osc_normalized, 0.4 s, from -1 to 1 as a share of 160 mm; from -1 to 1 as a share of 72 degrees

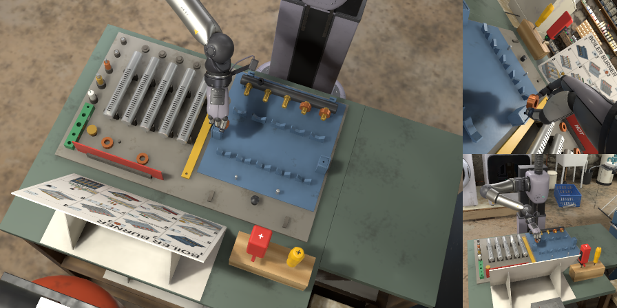R 491 -131 100, 5 4 -100, 96 27 6, 14, tips 13 21 104, 12 57 105, 6 38 53, -9 36 47. Base. Camera 1071 61 1344, -37 -11 -92, -33 94 3

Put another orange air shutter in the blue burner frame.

[-0.214, 0.256, -0.003, 0.199, 0.104, 0.339, 0.99, 0.000, 0.000, 0.000, 0.000, 0.000, 0.000, 0.000, 0.000, 0.000, 0.000, 0.000, 0.000, 0.000, 0.000, 0.000]
